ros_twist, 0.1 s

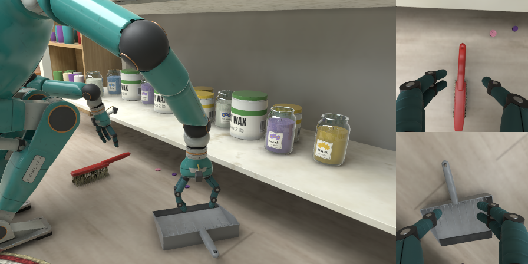R 394 -498 147, -4 -4 -100, -80 60 0, 65, tips 0 -46 146, 12 35 147, -12 35 147. L 473 117 155, 30 2 -95, 0 -100 -2, 65, tips 0 46 146, 12 -36 147, -12 -36 147. Camera -159 -1048 628, 67 67 -32, 71 -71 2

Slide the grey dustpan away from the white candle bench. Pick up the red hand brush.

right_twist: {linear: {x: 0.014, y: -0.084, z: -0.005}, angular: {x: 0.03, y: 0.00, z: 0.36}}
right_gripper: {position: 0.054}
right_thumb: {thumb_x: 0.000, thumb_y: 0.027, thumb_z: 0.000}
right_index: {index_x: 0.000, index_y: -0.022, index_z: 0.001}
right_middle: {middle_x: 0.000, middle_y: -0.022, middle_z: 0.001}
left_twist: {linear: {x: 0.000, y: 0.000, z: 0.000}, angular: {x: 0.00, y: 0.00, z: 0.00}}
left_gripper: {position: 0.054}
left_thumb: {thumb_x: 0.000, thumb_y: -0.027, thumb_z: 0.000}
left_index: {index_x: 0.000, index_y: 0.024, index_z: 0.000}
left_middle: {middle_x: 0.000, middle_y: 0.024, middle_z: 0.000}
